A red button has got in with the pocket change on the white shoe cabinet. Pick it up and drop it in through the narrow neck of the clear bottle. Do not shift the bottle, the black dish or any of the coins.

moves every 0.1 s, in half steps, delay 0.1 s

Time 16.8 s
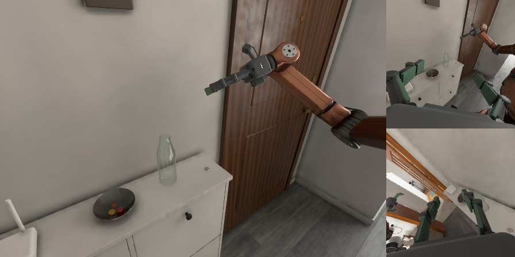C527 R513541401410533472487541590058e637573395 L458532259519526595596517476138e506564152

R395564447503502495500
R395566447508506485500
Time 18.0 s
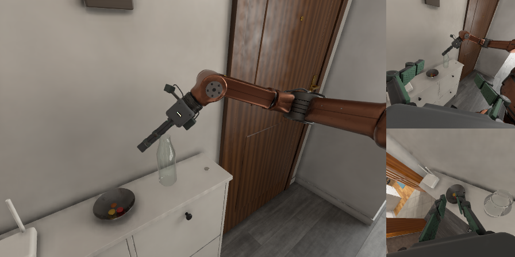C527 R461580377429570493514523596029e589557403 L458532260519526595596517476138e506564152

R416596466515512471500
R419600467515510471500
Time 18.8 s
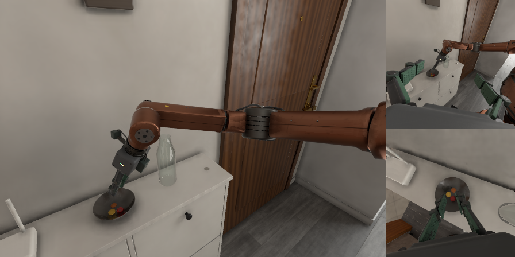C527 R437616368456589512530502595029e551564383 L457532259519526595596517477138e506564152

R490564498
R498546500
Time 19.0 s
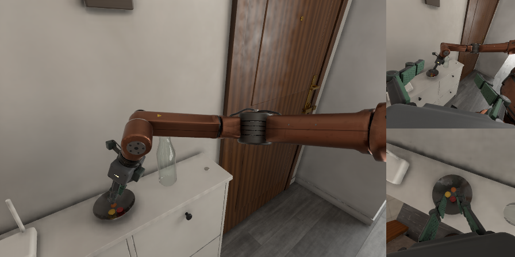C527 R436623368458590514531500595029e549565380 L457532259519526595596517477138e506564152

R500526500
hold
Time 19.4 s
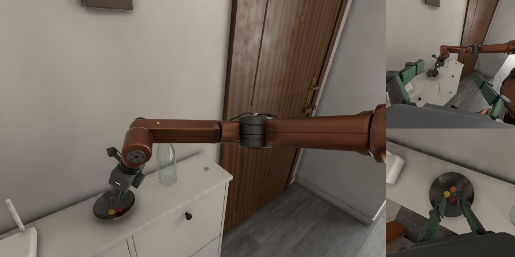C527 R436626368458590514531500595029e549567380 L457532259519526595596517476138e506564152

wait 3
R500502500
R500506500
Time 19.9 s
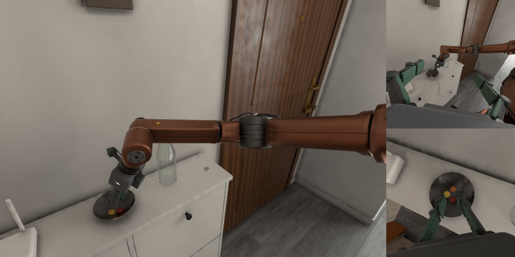C527 R436626368458590514531500595029e549567380 L457532259519526595596517476138e506564152

R502512500
R502514500
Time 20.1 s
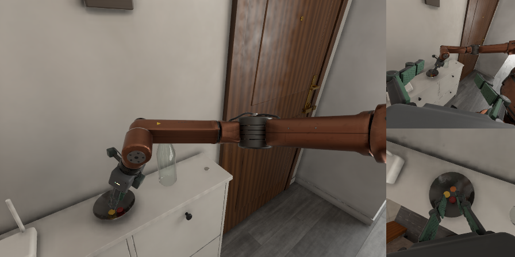C527 R436627368458590514531500595029e549567380 L458532259519526595596517476138e506564152

R502514500
R500512500
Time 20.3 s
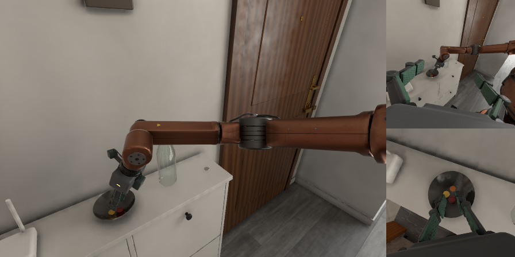C527 R436628368458590514531500595029e549568380 L458532259519526595596517476138e506564152

R500512498
R500512498
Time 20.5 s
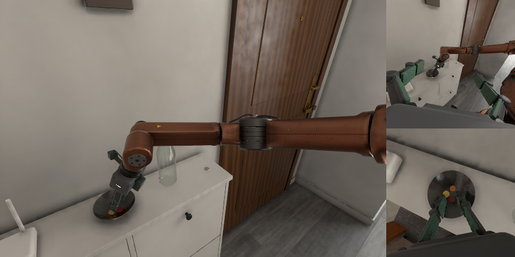C527 R436629368458590514531500595029e549568379 L458532259519526595596517476138e506564152

R502514500
R502514500
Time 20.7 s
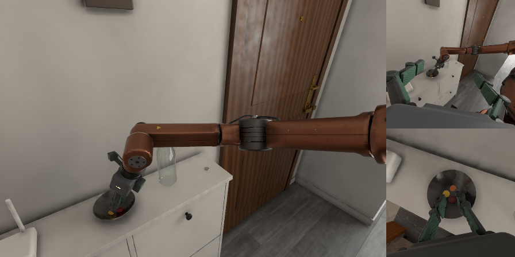C527 R436630368458590514531500595029e549569379 L458532259519526595596517476138e506564152

R502514500
R500512500
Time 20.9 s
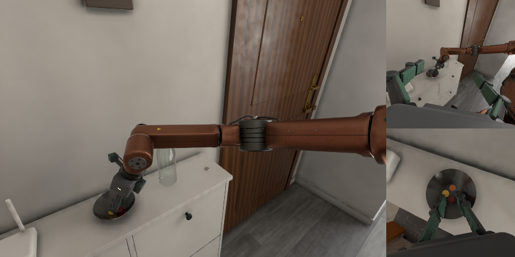C527 R436632368458590514531500595029e549569379 L458532259519526595596517476138e506564152

R500512500e505512497
R500512500
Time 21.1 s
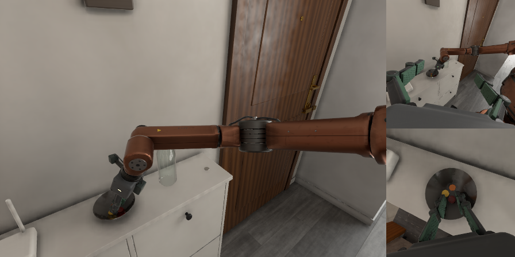C527 R436633368458590514531500595029e549570378 L458532259519526595596517476138e506564152

R502510500
R500508500
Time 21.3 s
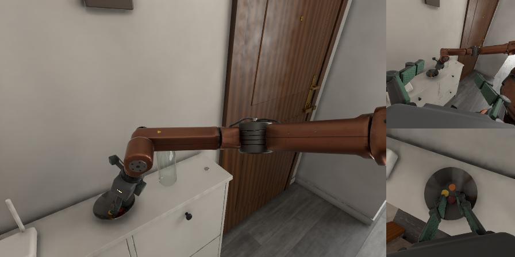C527 R436634368458590514531500595029e549571378 L458532259519526595596517476138e506564152

R500508500
R500500500
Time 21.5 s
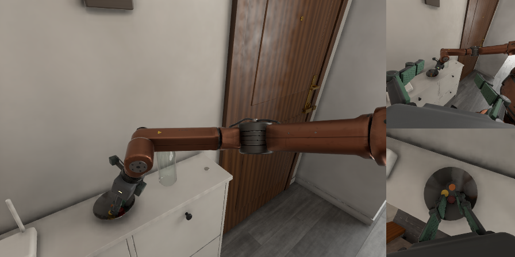C527 R436634368458589514531500595029e549571378 L458532259519526595596517476138e506564152

hold
hold
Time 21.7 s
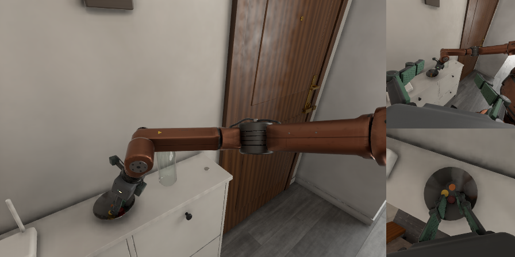C527 R436634368458590514531500595029e549571378 L458532259519526595596517476138e506564152

hold
hold
hold
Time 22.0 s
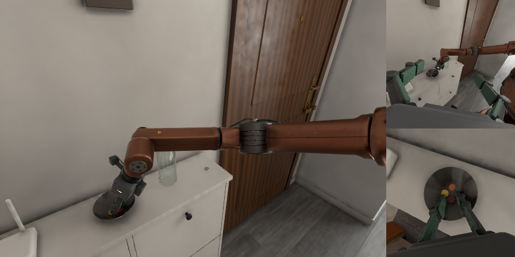C527 R436634368458590514531500595029e549571378 L458532259519526595596517476138e506564152

R500500500500500500488
hold
hold
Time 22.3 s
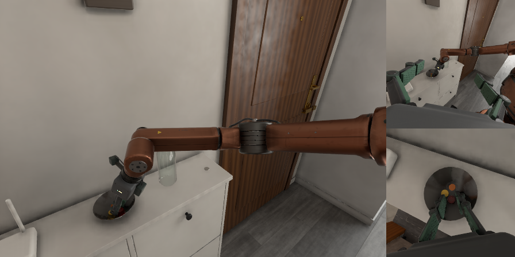C527 R436634368458590514531500595025e549571378 L458532259519526595596517476138e506564152

hold
hold
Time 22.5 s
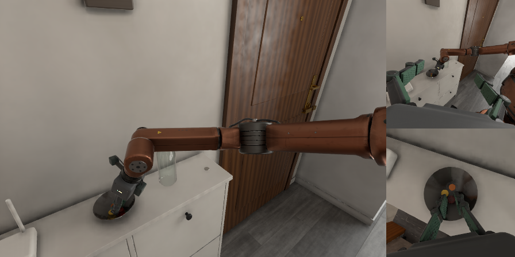C527 R436634368458590514531500595022e549571378 L458532259519526595596517476138e506564152

hold
R500498500500500500493
R500498500500500500504
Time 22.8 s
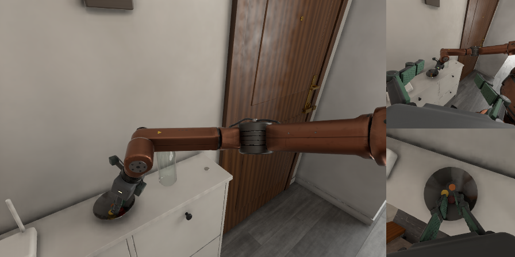C527 R436634368458590514531500595022e549571378 L458532259519526595596517476138e506564152

hold
hold
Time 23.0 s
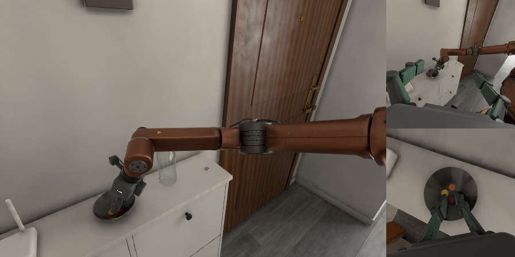C527 R436634368458590514531500595022e549571378 L458532259519526595596517476138e506564152

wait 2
R502488499
R502474500
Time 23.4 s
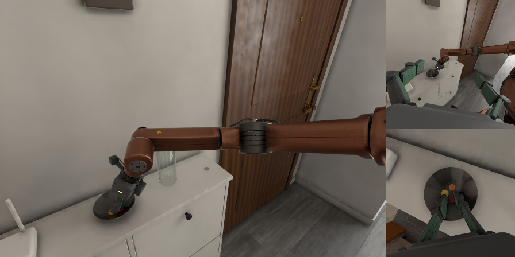C527 R436634368458590514531500595022e549571378 L458532259519526595596517476138e506564152

R503444503500502500500
R505420505500504500500
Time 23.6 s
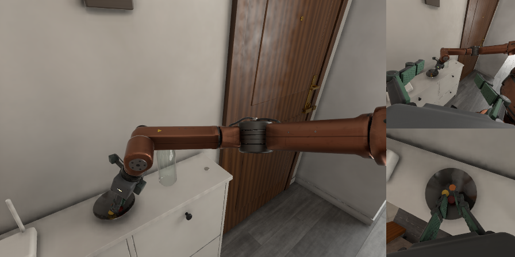C527 R436630368458589514531500595022e549569379 L457532259519526595596517476138e506564152

R512394511500508500500
R517380516499512498500
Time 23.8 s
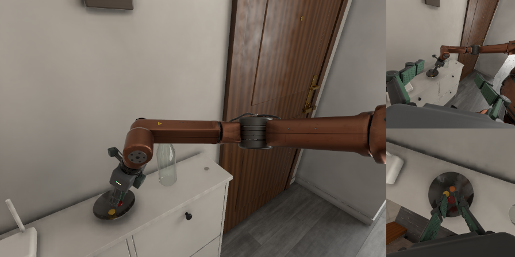C527 R437622368458589515533500594022e549566381 L457532259519526595596517476138e506564152

R525372526499514498500
R532372532499514498500
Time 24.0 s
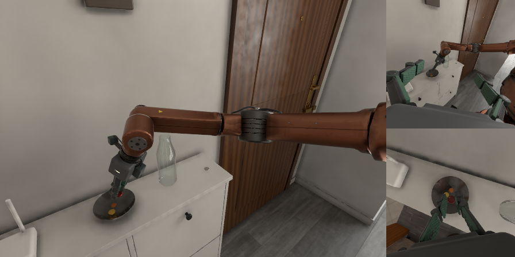C527 R439611370459590516537500593022e550561384 L458532259519526595596517476138e506564152

R540376540500516498500
R548382548500516498500
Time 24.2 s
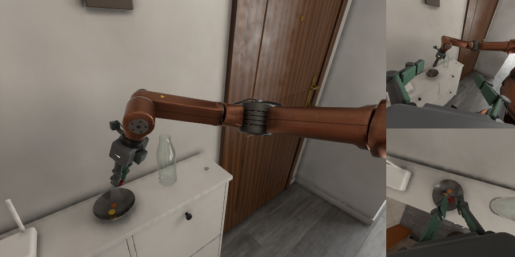C527 R442600374459590518540500591022e551556387 L457532259519526595596517476138e506564152

R557390556499516498500
R563398564499514498500e540454538
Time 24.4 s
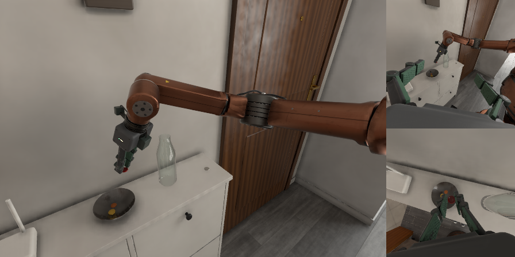C527 R447590378460590520545500589022e554551390 L457532259519526595596517476138e506564152

R571412572499514498500e552458541
R578424580500516498500e560464541
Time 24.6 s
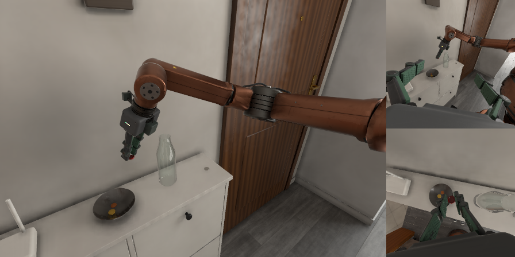C527 R452582384461590521548500588022e558547394 L458532259519526595596517476138e506564152

R581444583500516498500
R581460583500514498500
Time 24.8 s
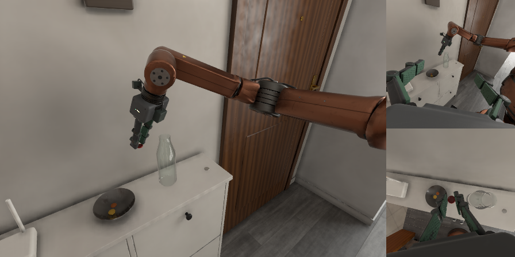C527 R461576393463590523553500585022e564544397 L458532259519526595596517476138e506564152

R575480575499510498500
R566496567499508498500
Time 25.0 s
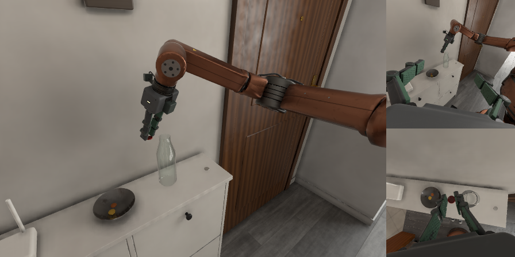C527 R466574398464590524555500583022e571542400 L458532259519526595596517476138e506564152

R551510553
R540518540
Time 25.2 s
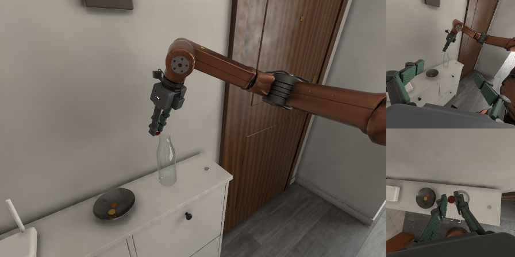C527 R471575403465590524557500582022e576541403 L458532259519526595596517476138e506564152

R525520524
R514518511
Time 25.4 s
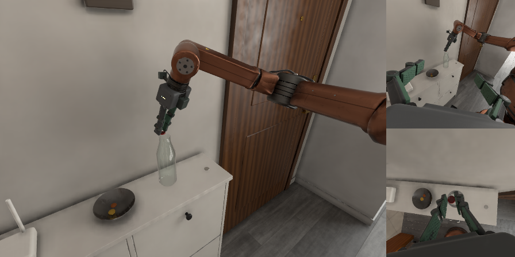C527 R474576405465590524557500582022e579541404 L458532259519526595596517476138e506564152

hold
hold
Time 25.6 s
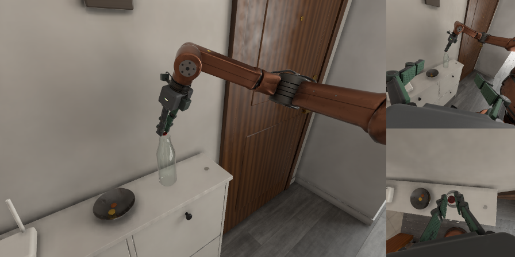C527 R474578406465590524557500582022e580541404 L458532259519526595596517476138e506564152

hold
hold
R500500500500500500527
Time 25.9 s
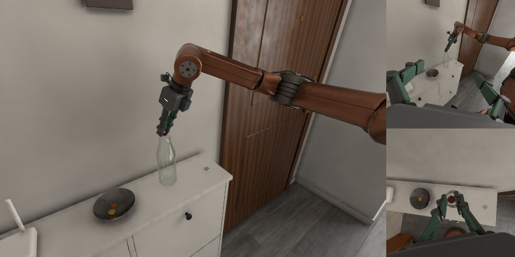C527 R474578406465591524557500582022e580541404 L458532259519526595596517476138e506564152

hold
hold
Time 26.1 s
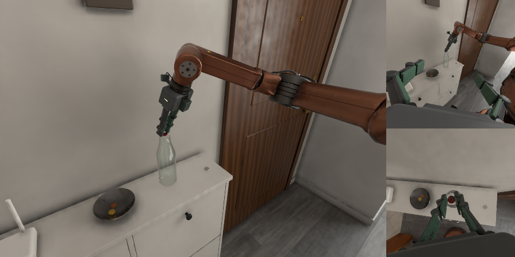C527 R474578406465591524557500582027e580542404 L458532259519526595596517476138e506564152

hold
hold
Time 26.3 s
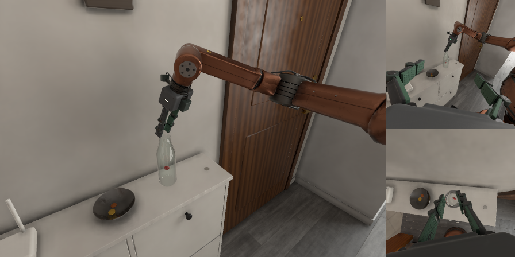C527 R474578406465591524557500582043e580542404 L458532259519526595596517476138e506564152

hold
hold
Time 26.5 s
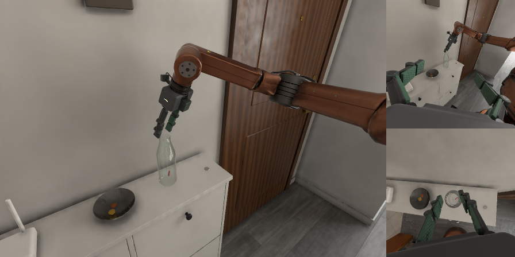C527 R474578406465591524557500582049e580542404 L458532259519526595596517476138e506564152

hold
R500492498
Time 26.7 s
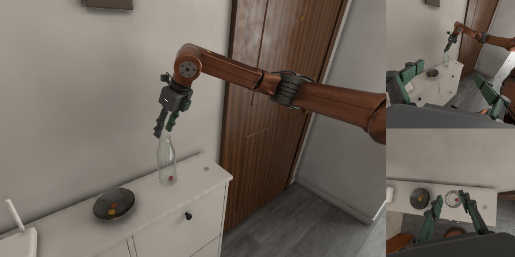C527 R474578406465591524557500582049e580542404 L458532259519526595596517476138e506564152

R502482499
R505458495
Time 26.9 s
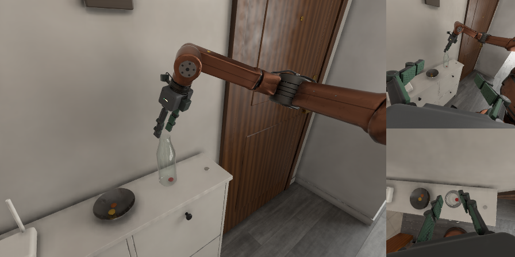C527 R474577406465591524557500582049e580541404 L458532259519526595596517476138e506564152

R513430487
R524412477
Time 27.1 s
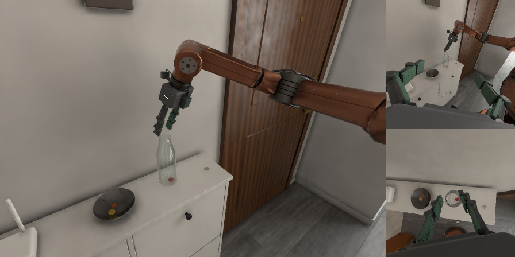C527 R475572405465590524557500582049e580539404 L457532260519526595596517476138e506564152

R537408466
R540422462
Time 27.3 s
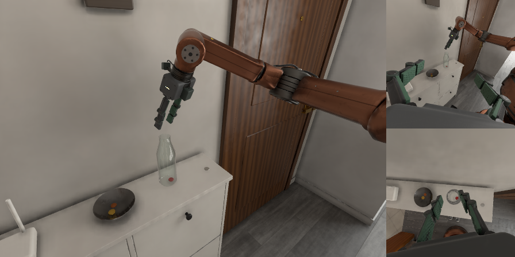C527 R478564403465590524557500582049e580535404 L457532259519526595596517476138e506564152

R533446467
R522468478
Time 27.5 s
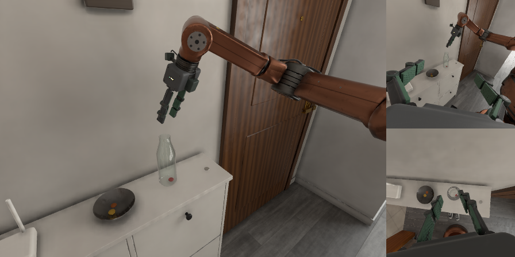C527 R481558399465590525557500582049e582533405 L458532259519526595596517476138e506564152

hold
hold
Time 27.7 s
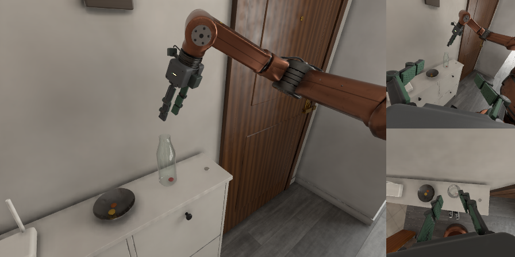C527 R482557398465590524557500582049e582532405 L458532259519526595596517476138e506564152

hold
hold
